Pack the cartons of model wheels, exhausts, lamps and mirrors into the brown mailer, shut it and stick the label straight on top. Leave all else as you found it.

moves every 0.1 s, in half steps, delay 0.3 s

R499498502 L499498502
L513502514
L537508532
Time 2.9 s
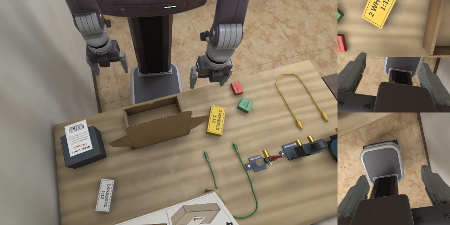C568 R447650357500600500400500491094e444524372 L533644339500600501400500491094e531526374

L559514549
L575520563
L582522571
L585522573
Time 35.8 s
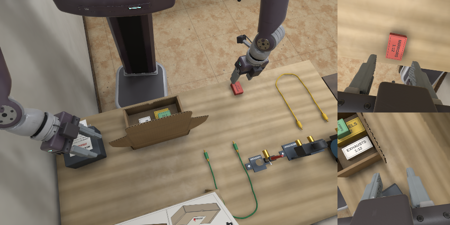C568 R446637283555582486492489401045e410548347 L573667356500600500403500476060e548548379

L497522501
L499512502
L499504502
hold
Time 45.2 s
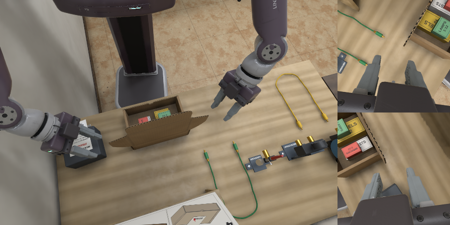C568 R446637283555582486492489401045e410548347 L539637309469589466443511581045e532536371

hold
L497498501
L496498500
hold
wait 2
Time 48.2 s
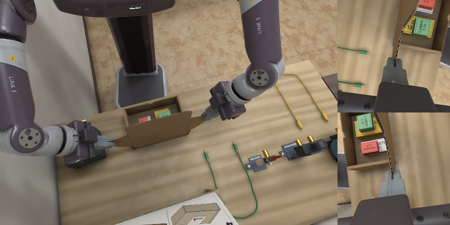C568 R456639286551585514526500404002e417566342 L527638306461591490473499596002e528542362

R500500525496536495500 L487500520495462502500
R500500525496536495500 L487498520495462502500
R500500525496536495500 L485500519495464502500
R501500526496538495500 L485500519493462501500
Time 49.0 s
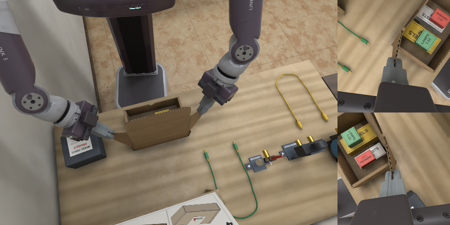C568 R456640293555582483481493402002e416542351 L524639312471589466434507574002e524531369

R507502520500536496500 L481502514497464505500
R510502519500536496500 L482502513497464505500
R510502519500536496500 L480502512497464505500
R512502520500536496500 L481500510497464505500
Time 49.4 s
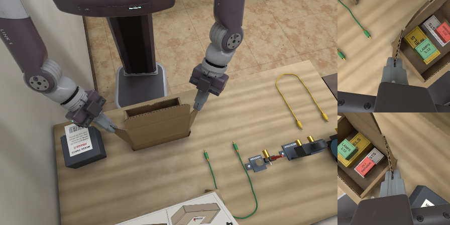C568 R457640297551579466455491411002e419537355 L522640315481587455416509553002e520528372

R513502518498536495500 L481500510495464504500
R514502517499536493500 L480502507494464506500
R515504515499536493500 L478502506494464506500
R517502514499538493500 L478500506494462506500
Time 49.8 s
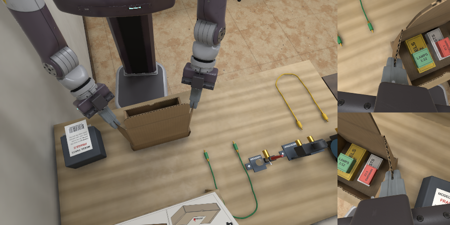C568 R458641300542577453432493427002e424535359 L518640316492586449404507528002e514528375

R516504516498536492500 L476500505492464507500e468508507
R516506516494536490500 L476502505489466508500
R515506515492534489500 L477504503487466507500
R515508513492534489500 L477504503487466507500
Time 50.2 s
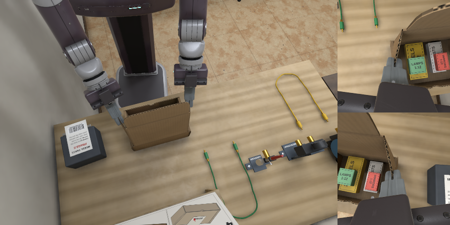C568 R461642303531575442414495449002e431535363 L515641318504584446400505499002e507530380

R512512516487530486500 L479508509482472504500
R508518518480522487500 L481516514474478501500
R502524522473512487500 L486522517469488499500
R498528520467504489500 L489526519467496493500
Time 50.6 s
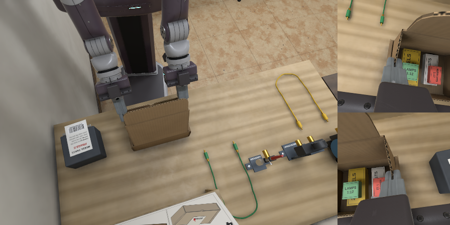C568 R464643306518570431403500474002e440537366 L512642319517579442404500472002e501532379

R495530518465498492500 L493528521466502490500
R493530517463494493500 L495530520466508488500
R492532514462492495500 L496532519467510486500
R493532512463492496500 L496532516469508485500
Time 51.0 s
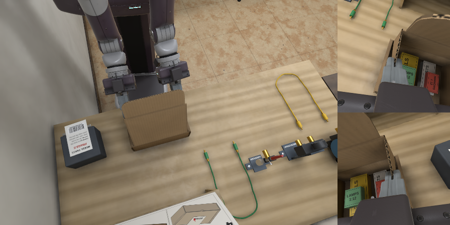C568 R465648310516554417401505484002e448548367 L509646322526565428407495463002e495541376

R494526510468494496500 L497526514473506487500
R497520510474494497500 L496520511480506491500
R498512508483496497500 L495512509487504495500
hold
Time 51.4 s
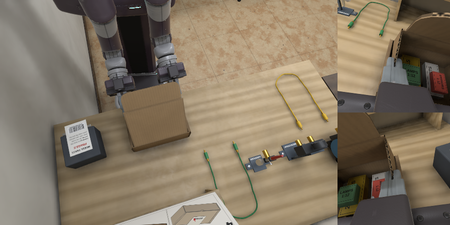C568 R463654312522530407402503478002e453568364 L509653325527542413405497469002e492560372

hold
hold
hold
L497498501502502501516
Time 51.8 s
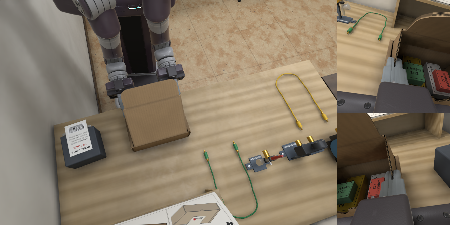C568 R462657313524518405403502476002e453578364 L509656327527530409404498471002e491570371

hold
hold
L499498502500500500500
L499498506500502500500
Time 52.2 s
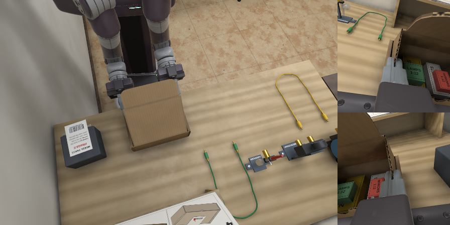C568 R462657313524518405403502476002e453578364 L509656327527531409404498471014e492570371

L497492521500512500500
L498486533502520497505
L508476530510520490500
L520468518520518484505
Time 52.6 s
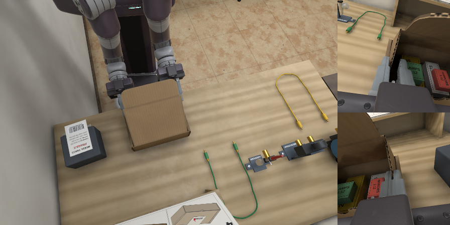C568 R462657314525518405403502475002e453578364 L508656328525531408404498473018e492570371

L527462508525516480500
L530462503529514477505
L531462501530512475500
L531462501530510475505
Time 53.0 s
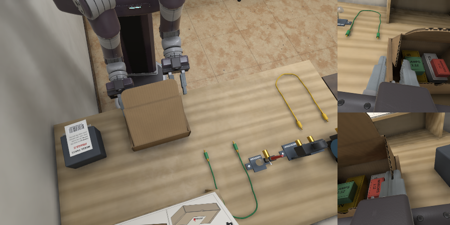C568 R462657313525518405403502475002e453579364 L511650333515539409401507487028e501562373

L530462503529510477500
L529460502529512477505
L520462502529516477500
L505464498530518480504
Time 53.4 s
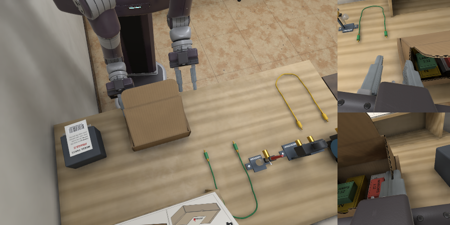C568 R462657313525518405403502475002e453579364 L517643333515555418403525499038e508544378

L493466496528522483500
L484468496526526487504
L480470495527526488500
L478470494527526488505
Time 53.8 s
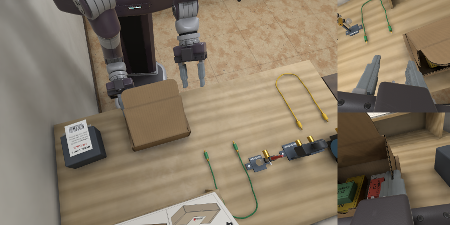C568 R462657313525518405403502475002e453579364 L520636332515569429409538517047e509529386

L477470496526528490500
L479470497526526490504
L480470495526526490500
L478472494524526490504
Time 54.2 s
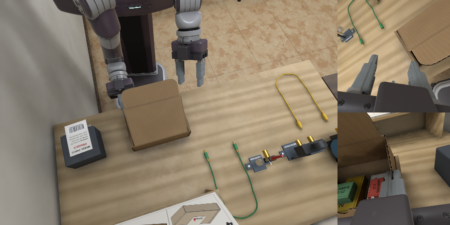C568 R462657313525518405403502475002e453579364 L516630331509580441418540542056e506520392

L478482494518520492500
L476490494512514495500
L479494493508512498500
L480496495508510498500
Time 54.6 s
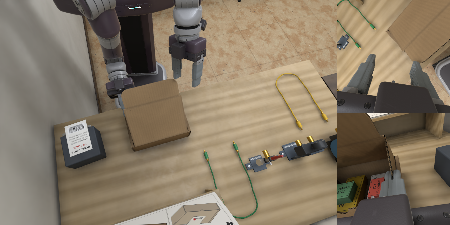C568 R462657314525518405403502475002e453579364 L512624330505589455431536563064e504514394

L477498496510512499504
L452498487514518499500
L424500476520526502504
L408502467522530501500
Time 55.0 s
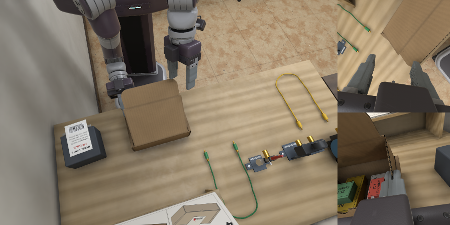C568 R462657314525518405403502475002e453579364 L508623328504592461437533571068e503512389

L405502465523532499504
L402502466524532498500
L406504468525530496500
L420518471521524496500
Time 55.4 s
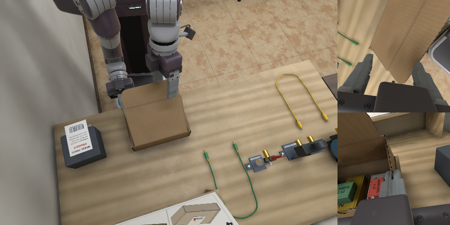C568 R462657314525518405403502475002e453578364 L493624323499597475452522585076e498514383

L438538479515518497500
L463554496512510500500
L482562511512504500503
L494568510510500499500
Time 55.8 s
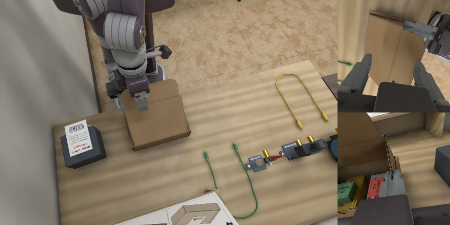C568 R462657314525518405403502475002e453578364 L476627316499600492471507595076e488522373

L499564502508498498500
L502556492506498501500
L505546487507500504500
L503528490
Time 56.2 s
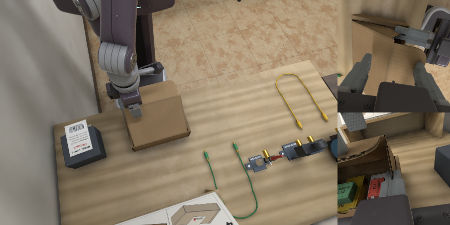C568 R462657313525517405403502475002e453579364 L472639318500600502474498596076e484531365

hold
L502504501497498501500
L502502501
hold
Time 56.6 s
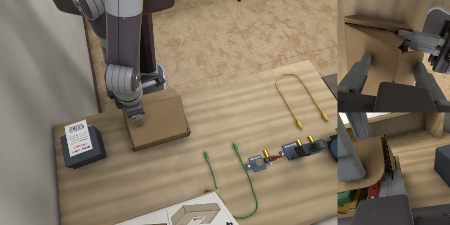C568 R462657313525517405403502475002e453579364 L472647315498600508474492596079e484539359

hold
R501496503500500500512 L502504505500498500503
R499496506 L500504509503498499500
R494494522500498500500
R489494535502496501497 L501502503500500500500
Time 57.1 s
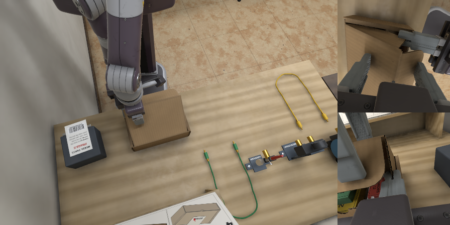C568 R462657313525517405403502475002e453579364 L472647315498600507474492596079e484539359

R485492526505488503500
R483496506510478506500
R481498494512472507500 L500500500
R482498492511470509495
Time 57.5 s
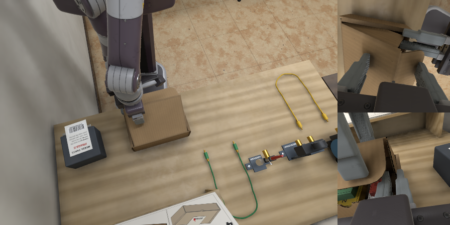C568 R461656317526518405403502474011e454578365 L472648317497600510473490596082e484540358

R489500487509476508500
R497504480507482504495
R503510479503490502500
R504516484
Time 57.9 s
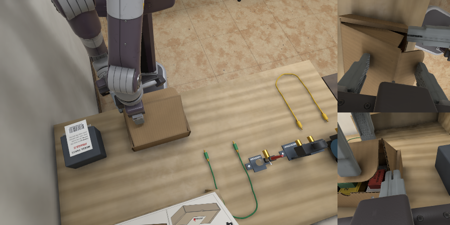C568 R458656317541527413409500458001e441573357 L472648317497599510473490596082e484540358

R504516493
R501512498
R499508502
hold
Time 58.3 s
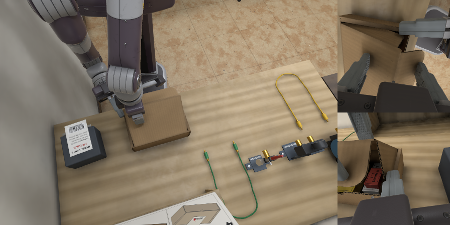C568 R458659313547531417413500450000e435572353 L472648317497600510473490596082e484540358

hold
R499508502 L501504498492500498496
L502508497482500495488
L503512495474500493500
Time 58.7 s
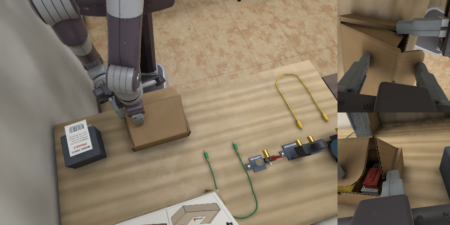C568 R458659313547529417413500450000e435574353 L472648317497600509473490596082e484540358

L504514493471498491489
L505514491469498490500
L504514493471500491493
L505518496473500492495
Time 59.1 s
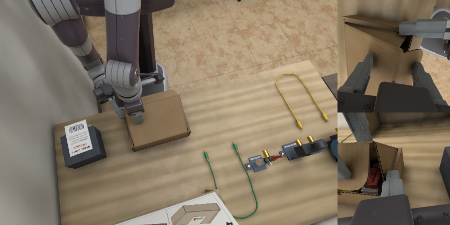C568 R458659313548529417413500450000e435574353 L472649316500600499473501596071e483538360

L499524502480500495500
L496528507489500499500
L496528507496500500497
L497520505
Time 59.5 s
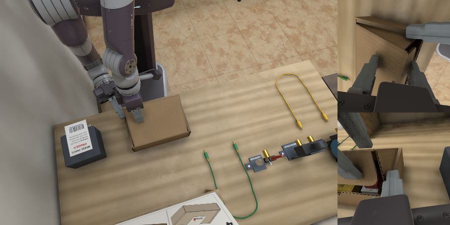C568 R458659313548529417413500450000e435574353 L473652315507597478473523594056e480537362

hold
hold
hold
hold
